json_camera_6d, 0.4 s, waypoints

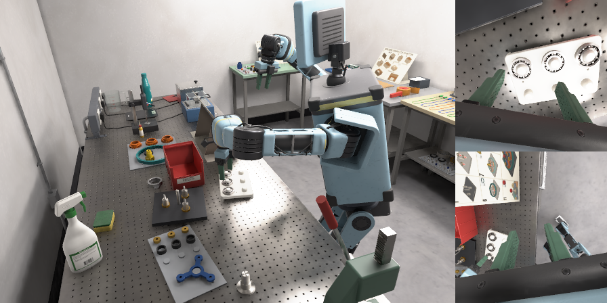R 170 -316 1611, -13 85 51, 84 -18 51, 41. L -6 86 1403, 5 89 46, 37 -44 82, 79. Base. Camera 833, -5 -89 -46
{"right": {"position": [0.170, -0.316, 1.611], "rotation": [-0.521, -0.491, 0.698, 0.844, -0.176, 0.507], "gripper": 0.041}, "left": {"position": [-0.006, 0.086, 1.403], "rotation": [-0.929, -0.131, 0.346, 0.367, -0.443, 0.818], "gripper": 0.079}, "base": [0.000, 0.000, 0.000]}

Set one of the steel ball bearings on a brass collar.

{"right": {"position": [0.169, -0.316, 1.612], "rotation": [-0.513, -0.495, 0.701, 0.849, -0.174, 0.498], "gripper": 0.041}, "left": {"position": [-0.006, 0.086, 1.402], "rotation": [-0.932, -0.125, 0.340, 0.359, -0.444, 0.821], "gripper": 0.079}, "base": [0.002, 0.007, -0.145]}
